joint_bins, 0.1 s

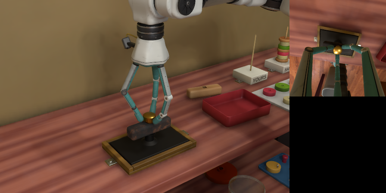R joints 106 14 -88 110 101 -91 -151, 483 100 94, 0 1 -100, -40 -92 -1, 30, tips 0 -22 200, 20 11 199, -18 9 199. Torso joints 292. Camera -106 564 526, 71 -54 -45, -61 -79 0

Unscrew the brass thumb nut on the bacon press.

128 128 128 128 128 128 128 50 128 127 128 128 128 128 128 128 128 128
